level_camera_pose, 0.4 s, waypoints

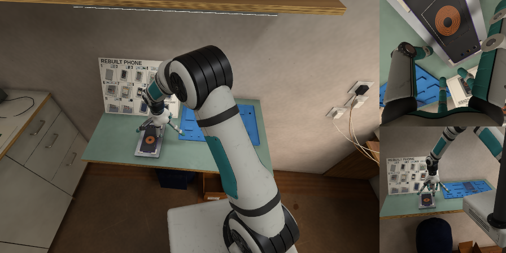R -139 756 571, 1 99 12, 9 -12 99, 73, tips 0 -44 146, 113 -37 129, 26 36 146, -26 36 146, -111 -36 131. Base. Camera 817, 0 80 61, 100 0 0
R465689393501599512509488599073t500500500i500500500m500500500r500500500l500500500 B500500500

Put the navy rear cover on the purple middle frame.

R500689406501599512509488599073l498499499
